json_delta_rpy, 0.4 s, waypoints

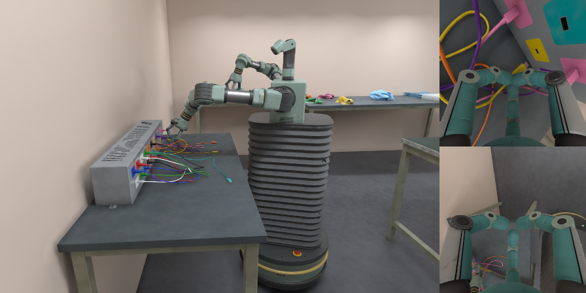R 423 -413 267, 36 -13 -93, -87 31 -38, 13, tips 0 -14 132, 12 7 132, -13 8 133. L 659 137 56, 54 13 -83, 81 20 56, 0, tips 0 5 131, 7 -3 132, -7 -3 131. Base. Camera 11 1543 487, 24 -92 -30, -97 -24 -2

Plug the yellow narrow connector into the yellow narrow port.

{"right": {"position": {"x": -0.3, "y": 0.6, "z": 0.5}, "rotation": {"roll": -0.1, "pitch": 0.0, "yaw": 0.0}, "thumb": {"thumb_x": 0.0, "thumb_y": -0.2, "thumb_z": 0.1}, "index": {"index_x": -0.2, "index_y": -0.2, "index_z": 0.1}, "middle": {"middle_x": 0.3, "middle_y": 0.1, "middle_z": 0.1}}, "left": {"position": {"x": 21.1, "y": 7.6, "z": -5.3}, "rotation": {"roll": 0.1, "pitch": 0.1, "yaw": 0.5}, "grip": 0.11, "thumb": {"thumb_x": 0.0, "thumb_y": -15.6, "thumb_z": -13.5}, "index": {"index_x": -23.0, "index_y": 11.8, "index_z": -23.4}, "middle": {"middle_x": 22.9, "middle_y": 11.9, "middle_z": -23.4}}, "base": {"forward": -0.1, "left": 0.0, "turn_left": 0.0}}
